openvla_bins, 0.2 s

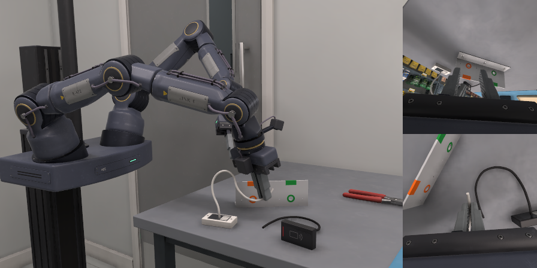R 149 142 951, 29 91 31, 58 9 -81, 4. L 111 59 1171, 10 88 -46, 97 2 24, 34. Camera 1158, -3 -99 -15

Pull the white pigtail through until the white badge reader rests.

125 128 132 120 101 129 0 133 138 127 120 141 123 79
